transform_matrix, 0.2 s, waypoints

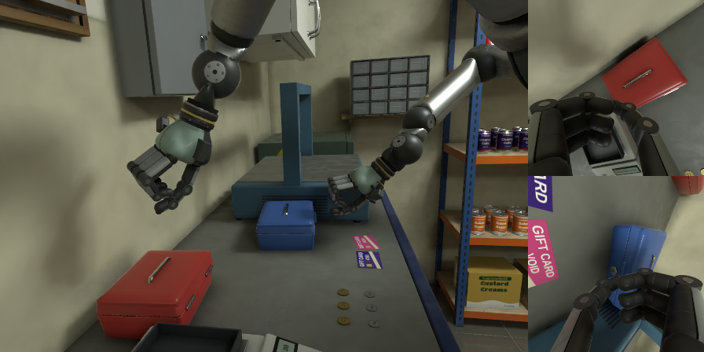R 560 143 84, 52 53 -68, 24 67 70, 0, tips 0 0 145, 23 11 108, 0 11 109, -23 11 108. L 489 614 219, 20 42 -88, 20 -90 -38, 0, tips 0 0 145, 23 -11 108, 0 -11 108, -23 -11 108. Camera -85 772 385, 82 -52 -22, -55 -83 -6
right matrix: -0.822 0.241 0.517 0.560 0.527 0.668 0.526 0.143 -0.218 0.704 -0.676 0.084; gripper: 0.000; thumb: 0.000 0.000 0.145; index: 0.023 0.011 0.108; middle: 0.000 0.011 0.109; ring: -0.023 0.011 0.108
left matrix: 0.957 0.204 0.205 0.489 0.102 -0.901 0.422 0.614 0.271 -0.383 -0.883 0.219; gripper: 0.000; thumb: 0.000 0.000 0.145; index: 0.023 -0.011 0.108; middle: 0.000 -0.011 0.108; ring: -0.023 -0.011 0.108

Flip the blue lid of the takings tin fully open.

right matrix: -0.760 0.220 0.612 0.572 0.614 0.552 0.564 0.155 -0.214 0.804 -0.555 0.050; middle: 0.000 0.012 0.108
left matrix: 0.957 0.204 0.204 0.489 0.102 -0.901 0.422 0.614 0.270 -0.383 -0.884 0.218; index: 0.023 -0.011 0.109; ring: -0.023 -0.011 0.109
